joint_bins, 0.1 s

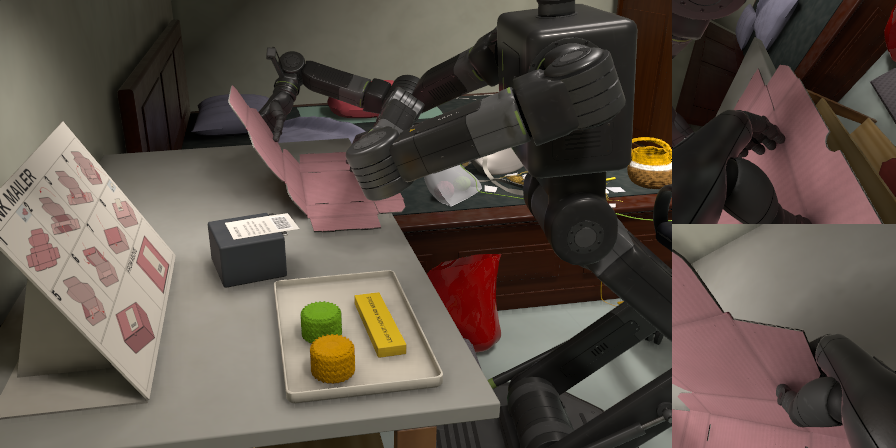R joints 56 35 -6 53 78 -100 22, 562 -324 895, -37 82 -44, 86 12 -49, 0, tips 16 55 119, 21 67 124, 4 67 124, -13 67 122, -27 68 109. L joints 71 -9 -91 95 33 -67 22, 353 -243 816, 35 4 -94, -18 98 -3, 84, tips 12 4 124, 19 -95 125, 4 -96 125, -12 -97 122, -28 -97 106. Torso joints 238. Base. Camera 354 1215 1333, 5 -92 -40, -100 -4 -3

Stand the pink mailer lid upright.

115 130 137 144 133 134 124 0 128 128 128 128 128 128 128 128 128 128 128 128 128 128 128 128 128 128 128 128 128 128 217 128 128 128 128 128 128 128 128 128 128 128 128 128 128 128 128 128 128 128
